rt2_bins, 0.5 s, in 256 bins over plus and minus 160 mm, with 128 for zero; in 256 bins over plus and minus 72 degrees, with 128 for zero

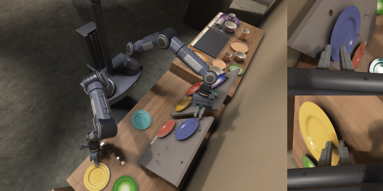R 335 -542 26, 48 -49 -72, -50 52 -69, 13. L 679 25 420, 31 -54 -78, -90 -44 -5, 17. Base. Camera 589 -441 1147, -27 43 -86, 78 62 6

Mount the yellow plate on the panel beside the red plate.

0 128 128 148 129 128 128 255 104 128 125 123 135 132 205 128 128 128
